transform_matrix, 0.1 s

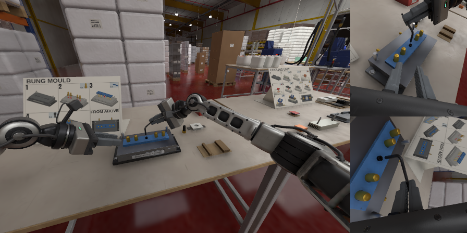R 618 44 957, 36 79 -50, 21 45 87, 4. L 497 164 955, 51 -68 -53, -80 -60 -1, 25. Base. Head -5 27. Camera 131 -8 1220, 89 -8 -45, -9 -100 0
right matrix: -0.908 0.213 0.361 0.618 0.419 0.453 0.787 0.044 0.005 0.866 -0.500 0.957; gripper: 0.004
left matrix: 0.313 -0.801 0.510 0.497 -0.427 -0.599 -0.678 0.164 0.848 -0.005 -0.530 0.955; gripper: 0.025
base: 0.000 0.000 0.000
head: -0.087 0.467

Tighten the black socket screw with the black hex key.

right matrix: -0.907 0.214 0.362 0.618 0.420 0.453 0.786 0.043 0.004 0.866 -0.501 0.957; gripper: 0.000
head: -0.088 0.467
